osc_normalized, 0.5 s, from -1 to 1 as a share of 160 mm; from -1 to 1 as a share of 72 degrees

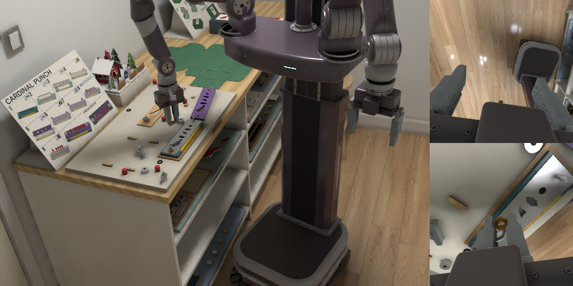R 287 -331 97, 0 1 -100, -89 45 0, 18. L 365 425 340, 0 0 -100, 0 -100 0, 94. Base. Camera 1393 782 1048, -63 -53 -56, -60 80 -7

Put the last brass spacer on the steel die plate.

[-0.542, 0.064, -0.030, -0.005, 0.003, -0.580, 1.00, 0.000, -0.002, 0.001, 0.000, 0.000, 0.000, -1.00, 0.000, 0.000, 0.000]
